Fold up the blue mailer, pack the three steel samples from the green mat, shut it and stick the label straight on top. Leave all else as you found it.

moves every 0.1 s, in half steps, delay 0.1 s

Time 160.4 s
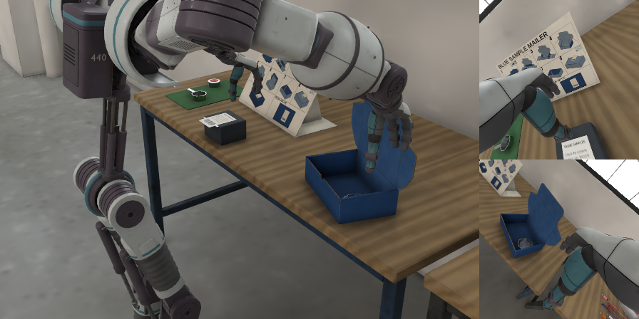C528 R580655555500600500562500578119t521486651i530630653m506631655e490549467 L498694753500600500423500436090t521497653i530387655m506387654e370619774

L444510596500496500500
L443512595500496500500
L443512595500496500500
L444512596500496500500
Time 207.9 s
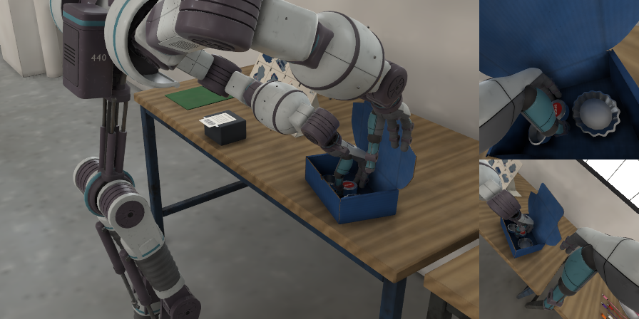C528 R580655555500600500562500578119t521486651i530630653m506631655e490549467 L577726636500600500419500441065t522485653i530399655m506399654e479662708

L500402500e521460517
L498408501t500497500i500502500m500502500e519466514
L496416502501506502500t500495500i500505500m500505500e514466518
L493426505501512502500i499503500m500501500e507468527
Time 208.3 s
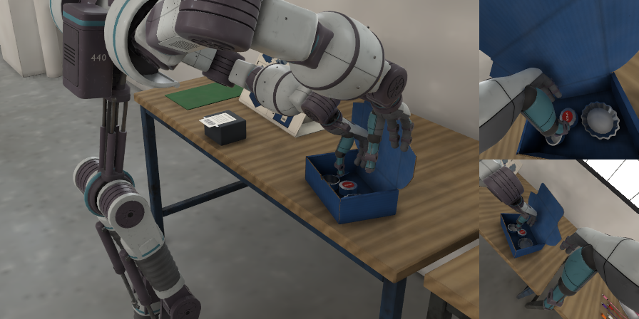C528 R580655555500600500562500578119t521486651i530630653m506631655e490549467 L577707636501600500419500441062t522483653i530400655m506400654e483655711

L485444511501520502500t500499500m500501500e495472539
L479460516500528500500t500499500i500501500m500501500e485474550
L475470517500534500500t500494500i500505500m500503500e477476558
L474476520500538500500t500499500i500501500m500501500e472476562
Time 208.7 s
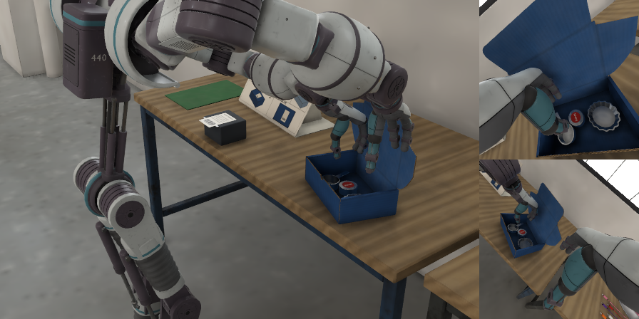C528 R580655555500600500562500578119t521486651i530630653m506631655e490549467 L574696639500600500410501456057t522480653i530403655m506403654e482649719

L474480520500540500500m500501500e470478561
L474480520498540501500e467474560
L473480518498540501500
L473480518498540501500
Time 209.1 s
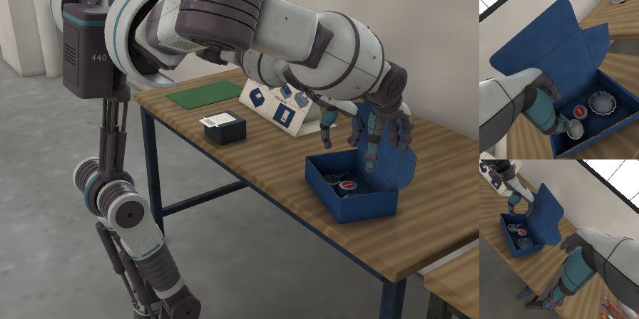C528 R580655555500600500562500578119t521486651i530630653m506631655e490549467 L568691642500600501401501483055t522480653i530404655m506404654e476643732

L473480518499540503500
L474478520500540500500
L474480520500538500500
L471480519498538501500e470462546
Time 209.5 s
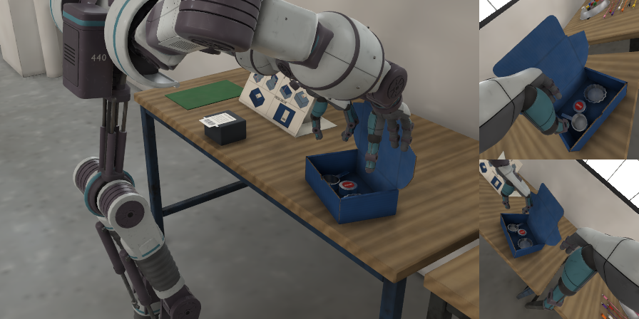C528 R580655555500600500562500578119t521486651i530630653m506631655e490549467 L562687646501600501401501512055t522480653i530404655m506404654e469638742

L471480519499540503500
L474480520499540503500
L473482518499540503500
L474480520498540501500
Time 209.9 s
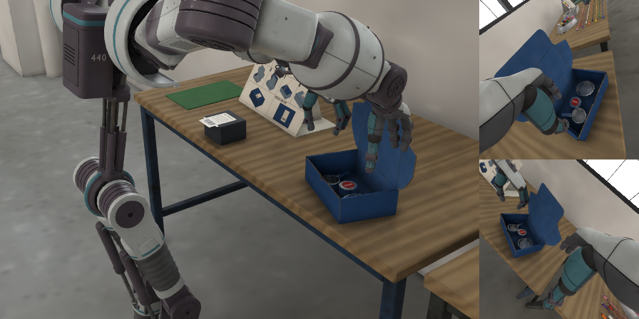C528 R580655555500600500562500578119t521486651i530630653m506631655e490549467 L556682650500600501408500540055t522480653i530404655m506404654e463630751

L474480520498540501500
L475480517498536501500
L483488512499522503500
L495496504499508503500
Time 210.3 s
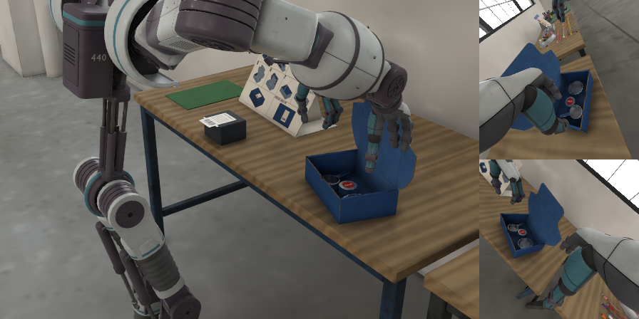C528 R580655555500600500562500578119t521486651i530630653m506631655e490549467 L551678654501600500422501563055t522480653i530404655m506404654e458623758

hold
L502500499500500500500
hold
hold
